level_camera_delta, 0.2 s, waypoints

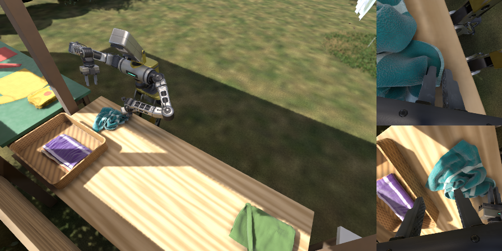R -637 851 1104, -7 95 -30, 69 26 68, 45. L -420 1118 1064, -26 91 32, 89 11 44, 11. Base. Camera 1936, 4 75 66, 100 -6 0

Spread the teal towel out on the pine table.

R500500500 L497501498500500500497 B500500500
